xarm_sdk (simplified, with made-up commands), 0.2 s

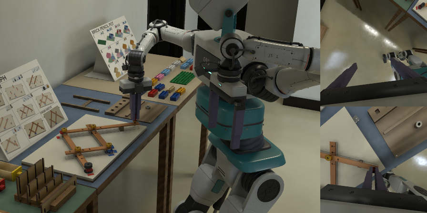R 311 -308 73, 1 0 -100, -100 -9 -1, 9. L 282 403 321, 0 0 -100, 0 -100 0, 128. Base. Camera 924 1537 942, -34 -86 -39, -94 35 4
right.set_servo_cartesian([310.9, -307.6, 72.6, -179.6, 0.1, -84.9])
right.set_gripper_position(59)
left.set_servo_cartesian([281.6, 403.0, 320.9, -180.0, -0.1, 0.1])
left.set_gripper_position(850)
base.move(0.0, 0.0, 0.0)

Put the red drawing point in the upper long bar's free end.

right.set_servo_cartesian([311.5, -307.3, 67.0, -179.4, 0.0, -84.9])
right.set_gripper_position(0)
left.set_servo_cartesian([281.7, 403.1, 320.8, -180.0, -0.1, 0.1])
base.move(0.1, 0.0, 0.0)
